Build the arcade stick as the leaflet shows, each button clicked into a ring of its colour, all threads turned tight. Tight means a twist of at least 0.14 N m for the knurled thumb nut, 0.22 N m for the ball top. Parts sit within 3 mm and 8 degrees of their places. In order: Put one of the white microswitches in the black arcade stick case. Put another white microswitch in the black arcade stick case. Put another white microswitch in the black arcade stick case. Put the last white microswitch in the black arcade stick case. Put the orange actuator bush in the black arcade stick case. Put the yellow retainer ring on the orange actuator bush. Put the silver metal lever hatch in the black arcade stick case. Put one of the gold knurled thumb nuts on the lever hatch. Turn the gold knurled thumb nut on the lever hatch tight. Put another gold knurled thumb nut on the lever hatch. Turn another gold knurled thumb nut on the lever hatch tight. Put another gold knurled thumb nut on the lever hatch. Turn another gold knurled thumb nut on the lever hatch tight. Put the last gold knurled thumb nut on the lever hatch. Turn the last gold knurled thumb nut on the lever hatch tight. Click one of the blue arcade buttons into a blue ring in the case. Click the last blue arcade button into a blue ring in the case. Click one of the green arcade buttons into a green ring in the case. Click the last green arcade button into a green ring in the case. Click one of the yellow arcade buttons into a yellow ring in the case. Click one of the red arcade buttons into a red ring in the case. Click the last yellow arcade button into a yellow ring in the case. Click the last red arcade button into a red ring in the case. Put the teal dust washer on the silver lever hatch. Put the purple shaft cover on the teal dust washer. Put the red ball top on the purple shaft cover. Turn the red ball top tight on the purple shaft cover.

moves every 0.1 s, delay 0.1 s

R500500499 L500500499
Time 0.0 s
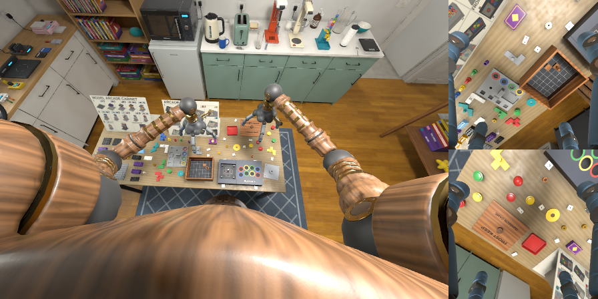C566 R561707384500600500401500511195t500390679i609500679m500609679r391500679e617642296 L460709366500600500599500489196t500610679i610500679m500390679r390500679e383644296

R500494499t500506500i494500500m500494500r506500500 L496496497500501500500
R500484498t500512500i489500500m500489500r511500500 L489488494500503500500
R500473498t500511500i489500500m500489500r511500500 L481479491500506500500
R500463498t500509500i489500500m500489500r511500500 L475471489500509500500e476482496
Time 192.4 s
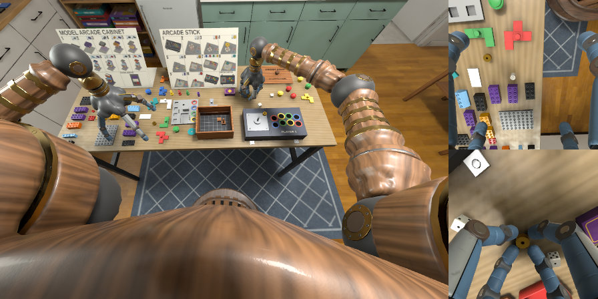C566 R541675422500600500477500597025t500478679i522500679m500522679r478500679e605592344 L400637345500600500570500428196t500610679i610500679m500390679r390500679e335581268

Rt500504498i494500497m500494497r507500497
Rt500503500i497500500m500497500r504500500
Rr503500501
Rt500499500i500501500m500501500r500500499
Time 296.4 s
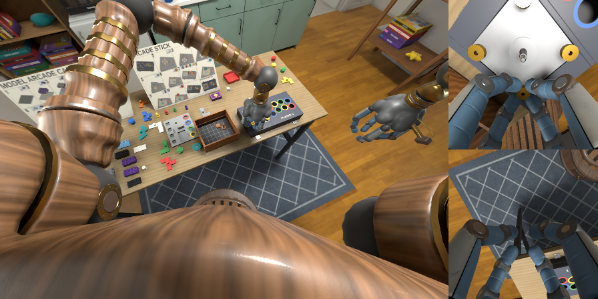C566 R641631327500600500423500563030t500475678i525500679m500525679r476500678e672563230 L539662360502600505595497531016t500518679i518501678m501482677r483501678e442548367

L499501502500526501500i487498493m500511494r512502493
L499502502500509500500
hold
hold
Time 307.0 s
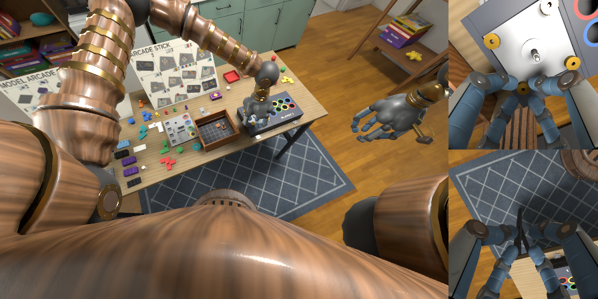C566 R641630326500600500423500563030t500475678i525500679m500525679r476500678e672562230 L539658361502600504566496575030t500525679i524500678m500475678r475500679e443542366

L499501501499454498500
L499501501499454498500e511496499
L499502501499453498500
L500502501499453498500e511497499
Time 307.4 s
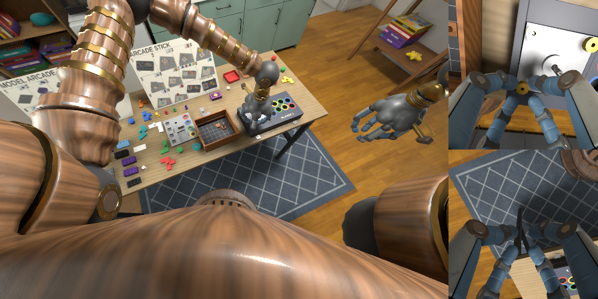C566 R641630326500600500423500563030t500475678i525500679m500525679r476500678e672563230 L538658361502600504502496600030t500525679i525500678m500475678r475500679e443541366

L499502501499454498500
L499501501499454499500e510496499
L499501501499454498500e510496499
L500502501499454498500e510495499
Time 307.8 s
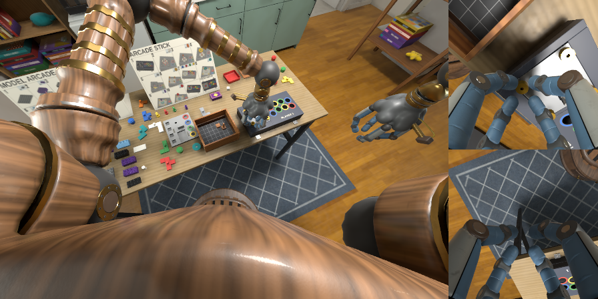C566 R641630326500600500423500563030t500475678i525500679m500525679r476500678e672562230 L538658361501600504444497583030t500525679i525500678m500475678r475500679e443540366

L499502501499454498500
L499501501499453498500e509497499
L499501501499453498500e511494498
L499501501499454498500
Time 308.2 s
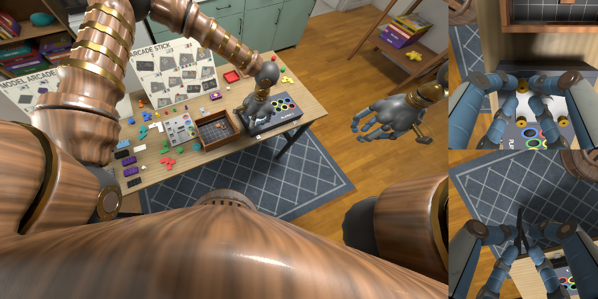C566 R641630326500600500423500563030t500475678i525500679m500525679r476500678e672563230 L539658361501600504402501517030t500525679i525500678m500475678r475500679e444539365

L499501501499454498500e509497499
L499502501499454498500e509496499
L499502501499454498500e512494498
L499502501499454498500
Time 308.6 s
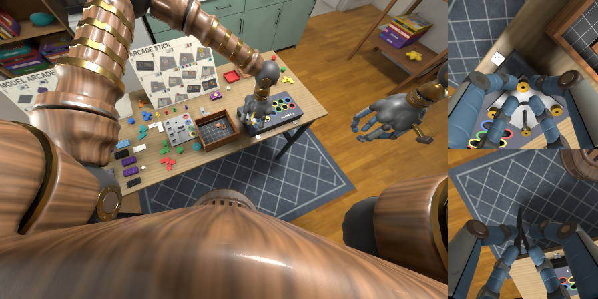C566 R641630326500600500423500563030t500475678i525500679m500525679r476500678e672563230 L539658361501600504413503450030t500525679i525500678m500475678r475500679e445537365

L499501501499453498500e508497499
L499501501499453498500e511493498
L499501501499454498500
L499501501499454498500e510494498
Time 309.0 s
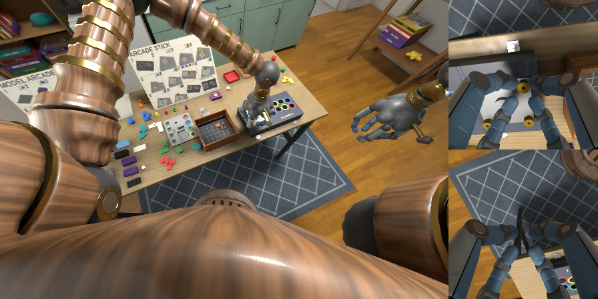C566 R641630326500600500423500563030t500475678i525500679m500525679r476500678e672562230 L539658360501600504467504406030t500525679i525500678m500475678r475500679e446536364

L499502501499454498500
L499503502499454498500e510495498
L499506501499454498500
L499507501500457498500t500499500i499500500m500501500r501500500e512499499
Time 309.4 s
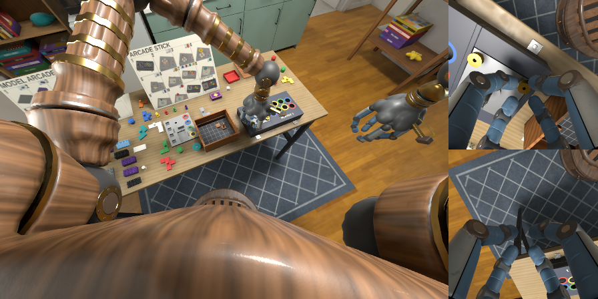C566 R641630327500600500423500563030t500475678i525500679m500525679r476500678e672562230 L538658361501600504536503407030t500525679i525500678m500475678r475500679e447534364

L499509501500473499500t500497499i496500499m500503499r504500499e512499499
L499509501t500498500i499500500m500501500r502500500
L499506501t500494500i494500500m500506500r506500500
L499502501500502499500t500493501i494500501m500507501r506500501
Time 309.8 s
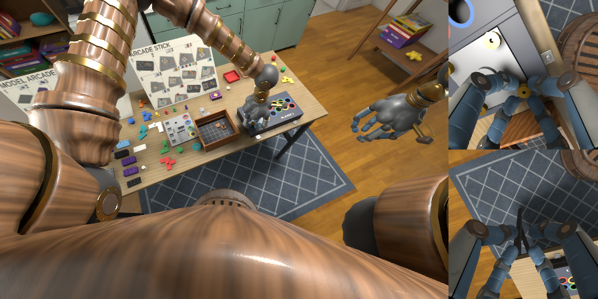C566 R641630327500600500423500563030t500475678i525500679m500525679r476500678e672562230 L538661361501600504564502423026t500522678i522500678m500477678r478500678e449535364

Lt500497499i495500498m500504498r505500498
Lt500495496i491500495m500508495r509500494
Lt500492494i488500492m500511492r513500491
Lm500510495r512500493
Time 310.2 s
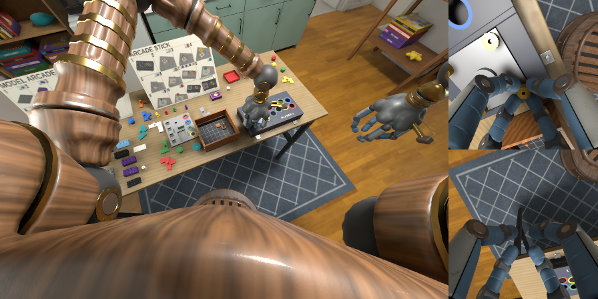C566 R641630327500600500423500563030t500475678i525500679m500525679r476500678e672562230 L538661361502600504563502422019t500519678i518500678m500481677r481500678e448535364

L499501501500501500500i490500494m500508496
L499500501500506500500
L499500501500513501500
L499501501500527501500e499514503
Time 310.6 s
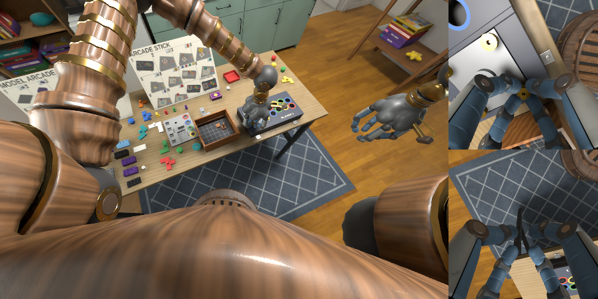C566 R641630326500600500423500563030t500475678i525500679m500525679r476500678e672562230 L538662360502600504560502420017t500518678i518500677m500483677r482500677e448535364

L499501501501540502500
L499500501501546502500
L499501501501547502500e504504501
L499501502500546502500e506501500
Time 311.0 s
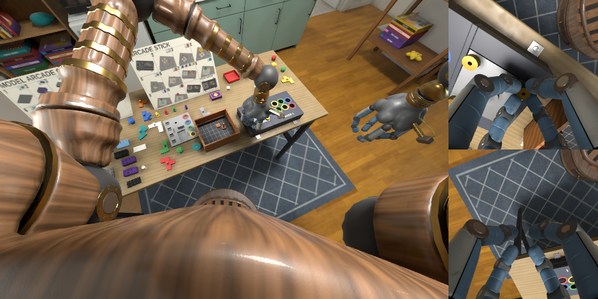C566 R641630326500600500423500563030t500475678i525500679m500525679r476500678e672562229 L539662360502600504502504400017t500518677i518500677m500482677r482500677e445541366

L499501502500546502500
L499500501501546502500e506501500
L499501502501546502500e509497499
L499501502501547502500
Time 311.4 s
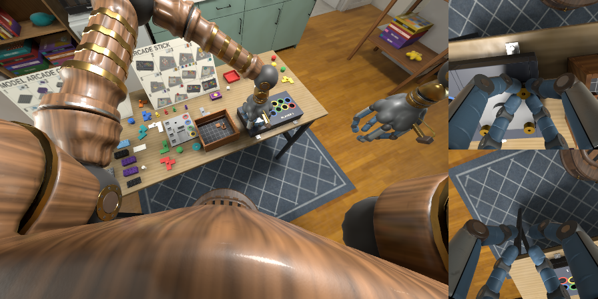C566 R641630326500600500423500563030t500475678i525500679m500525679r476500678e672562230 L539662360502600504444504417017t500518677i518500677m500482677r482500677e444542366

L499500502501547502500e507501500
L499501502500546502500e507499500
L499501502501546502500
L499501502501546502500e509498499
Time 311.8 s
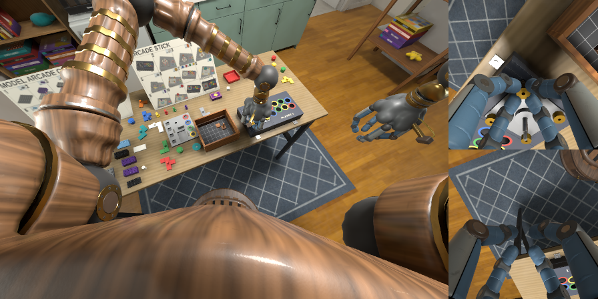C566 R641630327500600500423500563030t500475678i525500679m500525679r476500678e672563230 L539662360501600504402502482016t500518677i518500677m500482677r482500677e444543366

L499501502501546502500i490501495m499508496r511502494
L499501502501547502500e506500500
L499501502501547502500e506499500
L499501502501546502500e509496499
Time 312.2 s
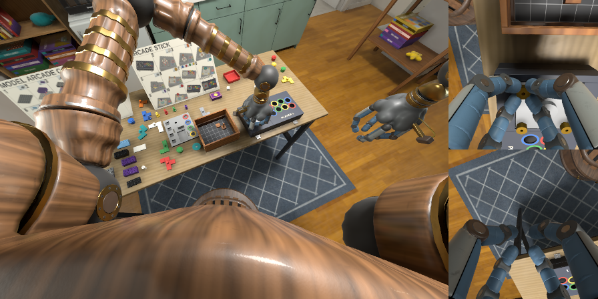C566 R641630327500600500423500563030t500475678i525500679m500525679r476500678e672562230 L539662360501600504409499542016t500518677i518500677m500482677r482500677e444544366

L499501502501546502500
L499501502501546502500e506500500
L499501502501546501500e506499500
L499501502501547501500e509496499
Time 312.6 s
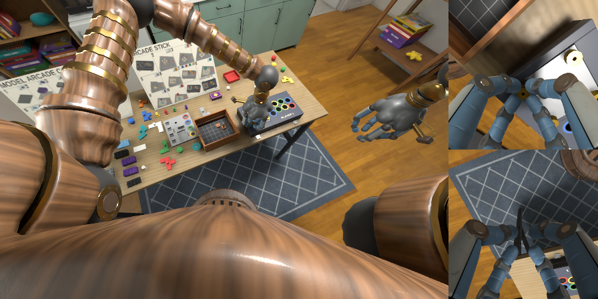C566 R641630327500600500423500563030t500475678i525500679m500525679r476500678e672562230 L538662360501600504466497594016t500518677i518500677m500482677r482501677e444544366

L499501502501547502500
L499501502501546502500e507501500
L499501502501546502500e506500500
L499501502501547501500e509498499
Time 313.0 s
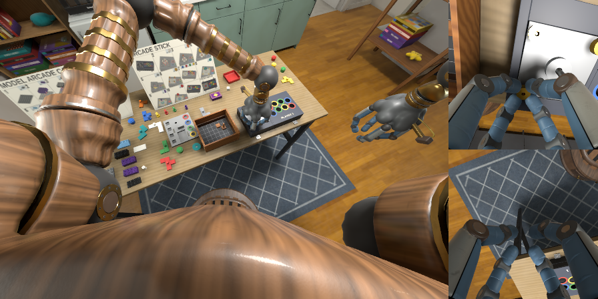C566 R641630327500600500423500563030t500475678i525500679m500525679r476500678e672563230 L538662360501600504535496593016t500518677i518500677m500482677r482501677e443545366

L500501502501547501500
L500501502501546502500e507500500
L499501502501546502500e510497499
L499501502501546501500
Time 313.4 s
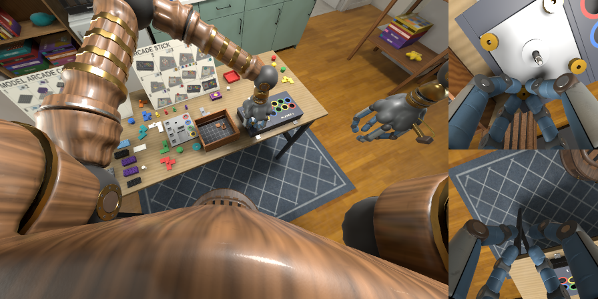C566 R641630327500600500423500563030t500475678i525500679m500525679r476500678e672562230 L538662361501600504583497555016t500518677i517500677m500482677r482501677e443545366

L500501502500543501500t500492495m500507496e506500500
L500501502500527501500
hold
hold
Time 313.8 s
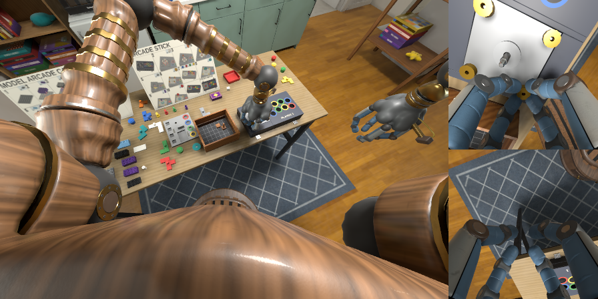C566 R641630327500600500423500563030t500475678i525500679m500525679r476500678e672563230 L539662361501600504600499500016t500518677i517500677m499482676r482501677e443545366

hold
Lt500494497i493501497m500505498r509500496
L499501501500498499500t500498499i498500499m500502499r503500499
L499501501500497499500t500501500i501500500m500499500r499500500
L499501501500497500500t500501500i501500500m500499500r499500500
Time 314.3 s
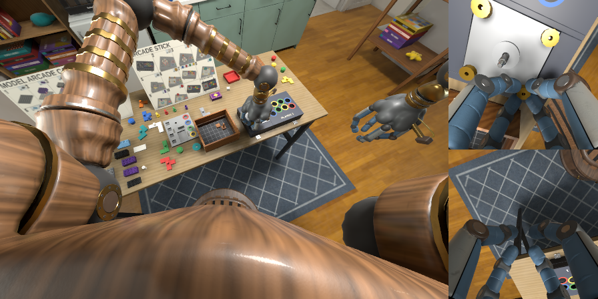C566 R641630327500600500423500563030t500475678i525500679m500525679r476500678e672563230 L538662361502600504600498501018t500519678i518500677m499482677r481501678e443545366

L500501501500497500500t500502500i502500500m500498500r498500500
L500501501500497500500i502500500m500498500
L499495501500495500500r498500499
L499490501500490499500
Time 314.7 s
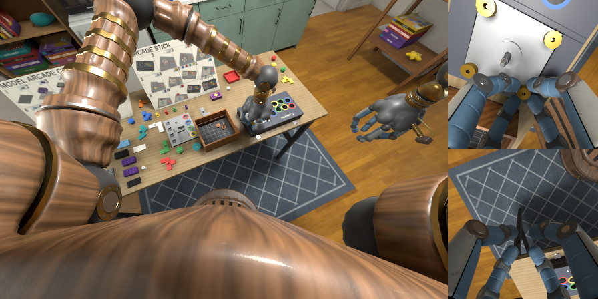C566 R641630326500600500423500563030t500475678i525500679m500525679r476500678e672563230 L539661361501600504600498507022t500521678i520500677m499479677r479501678e443544366

L499492501499475499500t500502500i502500500m500499500r498500500e508490498
L499499501499460498500t500503501i503500501m500497501r498500501e511492498
L499501501499453498500t500503501i504500501r497500502
L499502501499453498500t500502501m500497502e509497499
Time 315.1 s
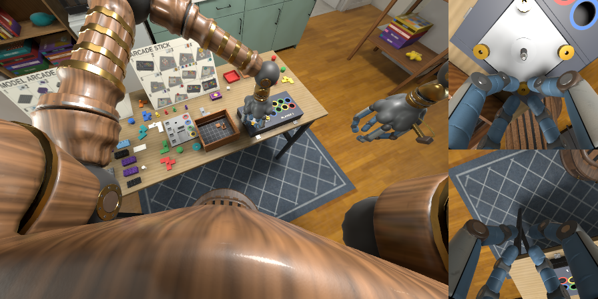C566 R641630326500600500423500563030t500475678i525500679m500525679r476500678e672562230 L539658361502600504583496556027t500523678i523500678m499477677r477501678e443542366

L499502501499453498500
L499501501499452498500t500501500e511496499
L499501500499452498500t500501500m501499500r499499500
L499502501499453498500e510496499
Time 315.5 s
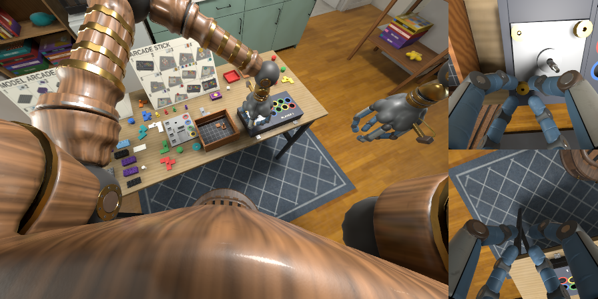C566 R641630326500600500423500563030t500475678i525500679m500525679r476500678e672562230 L539658361502600504525495597030t500525679i525500678m500475679r475500679e443541366

L499502501499453498500
L499501501499453498500e510497499
L499501501499453498500i501500500
L500501501499453498500e511497499
